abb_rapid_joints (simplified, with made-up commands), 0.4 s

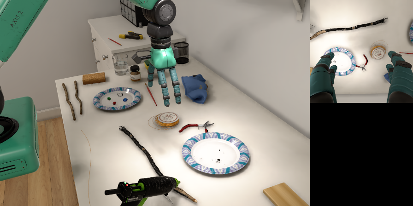R joints -10 36 99 0 45 -80, 551 86 187, 0 0 -100, 0 100 0, 126, tips 18 -74 147, 18 74 147, -18 74 147, -18 -74 147. Torso joints 783. Camera 252 -723 627, 27 83 -49, 94 -34 -6
MoveAbsJ [-9.9,36.1,98.9,0.0,45.0,-80.0], v10, fine, tool0;
g_MoveTo 126.1;
Set_thumb [18.4,-73.8,146.7];
Set_index [18.4,73.6,146.7];
Set_middle [-18.4,73.6,146.7];
Set_ring [-18.4,-73.6,146.7];
Set_torso [783.4];

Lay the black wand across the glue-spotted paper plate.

MoveAbsJ [-11.6,36.3,102.8,0.5,41.6,-66.4], v80, fine, tool0;
g_MoveTo 101.9;
Set_thumb [18.4,-58.9,146.1];
Set_index [18.4,56.7,146.3];
Set_middle [-18.4,56.7,146.3];
Set_ring [-18.4,-56.7,146.3];
